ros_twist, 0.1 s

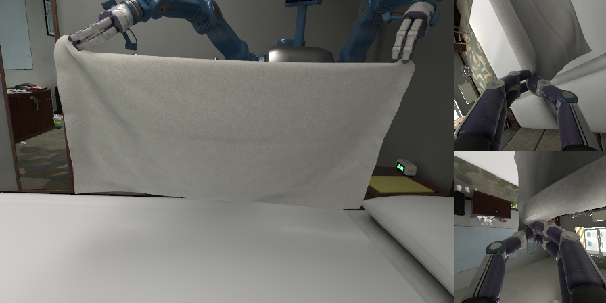R 737 -681 1138, 58 -63 -51, 72 69 -3, 0, tips 0 -4 145, 12 11 147, -12 11 147. L 744 87 1136, 40 -42 -81, -63 51 -58, 0, tips 0 9 146, 12 -7 148, -12 -7 148. Camera 1496 -355 1101, -96 4 -27, 3 100 5

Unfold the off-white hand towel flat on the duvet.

right_twist: {linear: {x: 0.113, y: -0.004, z: -0.251}, angular: {x: 0.06, y: -0.18, z: 0.12}}
right_gripper: {position: 0.000}
right_thumb: {thumb_x: 0.000, thumb_y: 0.000, thumb_z: 0.000}
right_index: {index_x: 0.000, index_y: 0.000, index_z: 0.000}
right_middle: {middle_x: 0.000, middle_y: 0.000, middle_z: 0.000}
left_twist: {linear: {x: 0.116, y: -0.001, z: -0.247}, angular: {x: 0.01, y: -0.08, z: 0.02}}
left_gripper: {position: 0.000}
left_thumb: {thumb_x: 0.000, thumb_y: 0.000, thumb_z: 0.000}
left_index: {index_x: 0.000, index_y: 0.000, index_z: 0.000}
left_middle: {middle_x: 0.000, middle_y: 0.000, middle_z: 0.000}
